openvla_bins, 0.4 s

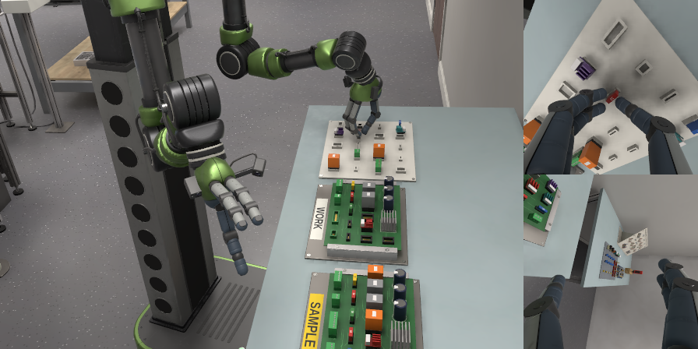R -26 100 824, 40 77 -49, 9 -57 -82, 126, tips 0 -75 146, 12 74 147, -12 74 147. L 269 -122 1549, -5 89 46, 88 -18 44, 12, tips 0 15 145, 12 -14 147, -12 -14 146. Base. Camera 787, -8 -84 -54

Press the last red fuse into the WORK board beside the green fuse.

128 128 128 128 128 128 255 128 128 128 128 128 128 128 128 128 128 128 128 128 128 128 4 128 124 128 128 132 128 128 132 128 128 128 128
